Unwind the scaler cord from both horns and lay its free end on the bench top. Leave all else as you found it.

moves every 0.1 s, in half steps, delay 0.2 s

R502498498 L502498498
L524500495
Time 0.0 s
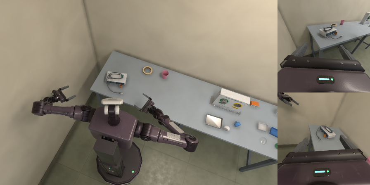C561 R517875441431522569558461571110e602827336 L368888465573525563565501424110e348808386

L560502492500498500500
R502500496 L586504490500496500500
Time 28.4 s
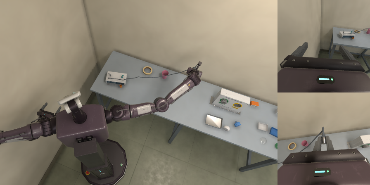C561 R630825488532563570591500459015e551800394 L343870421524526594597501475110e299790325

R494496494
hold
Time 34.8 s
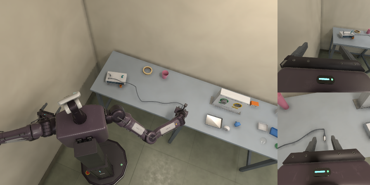C561 R616902436530571564591500458050e534844349 L343870421524525594597501475110e299790325

R498488496
hold
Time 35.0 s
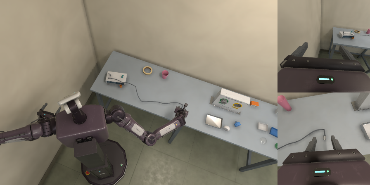C561 R615898434530571564591500458050e534843347 L343870421524525594597501475110e299790325

R498500499
hold
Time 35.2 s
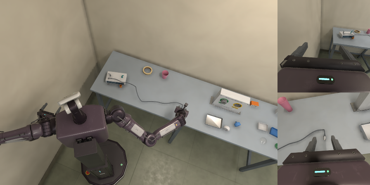C561 R615897434530571564591500458050e534843347 L343870421524525594597501475110e299790325

R499498497
hold
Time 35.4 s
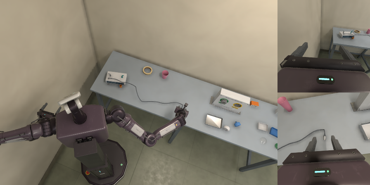C561 R615898434530571564591500458050e534843347 L343870421524526594597501475110e299790325

hold
hold
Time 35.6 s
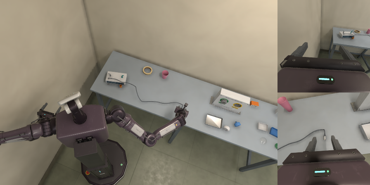C561 R615898434530571564591500458050e534843347 L343870421524526594597501475110e299790325

hold
hold
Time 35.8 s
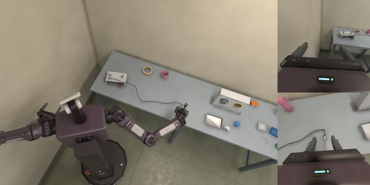C561 R615897434530571564591500458050e534843347 L343870421524525594597501475110e299790325

hold
hold
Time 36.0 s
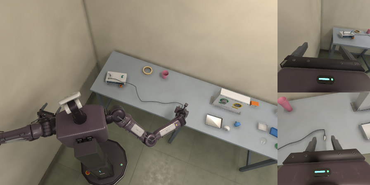C561 R615898434530571564591500458050e534843347 L343870421524526594597501475110e299790325

done
